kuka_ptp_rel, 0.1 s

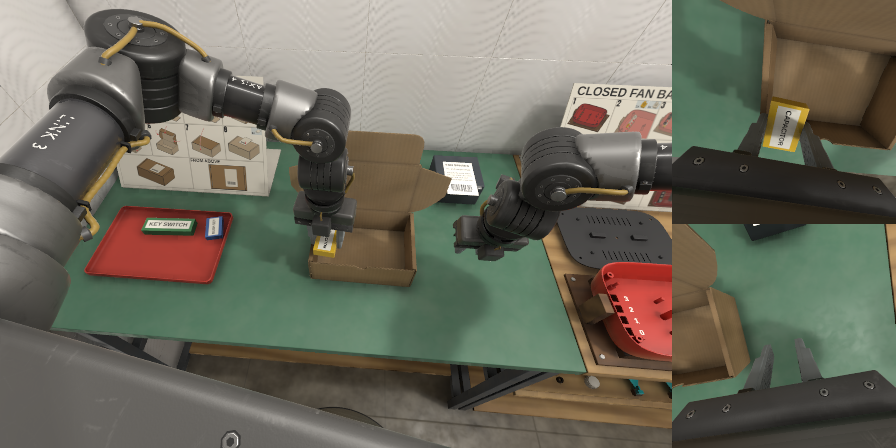R joints 93 23 -116 109 -61 -21 -17, 528 -161 123, 28 5 -96, 16 -99 0, 31. L joints 90 17 -110 101 -70 -4 -3, 484 128 112, 0 0 -100, 5 -100 0, 44. Torso joints 856. Base. Head 14 54. Camera 122 17 692, 57 14 -81, 24 -97 0

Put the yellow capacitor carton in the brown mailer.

R: PTP_REL {A1 0.00, A2 0.05, A3 0.00, A4 -0.02, A5 0.04, A6 0.02, A7 -0.07}
L: PTP_REL {A1 -0.51, A2 -4.13, A3 0.49, A4 -4.80, A5 -0.45, A6 1.19, A7 0.58}
L: GRIP(42.1)
